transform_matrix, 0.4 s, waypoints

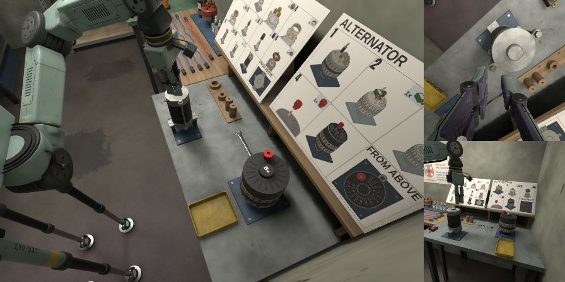R 623 100 258, 8 2 -100, 62 78 7, 19. Base. Camera 562 -398 679, 17 54 -82, 93 -35 -4
matrix: -0.779 0.622 0.084 0.623 0.625 0.780 0.019 0.100 -0.053 0.067 -0.996 0.258; gripper: 0.019
base: 0.000 0.000 0.000

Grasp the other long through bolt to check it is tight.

matrix: -0.742 0.576 0.342 0.610 0.635 0.767 0.086 0.097 -0.213 0.281 -0.936 0.317; gripper: 0.059
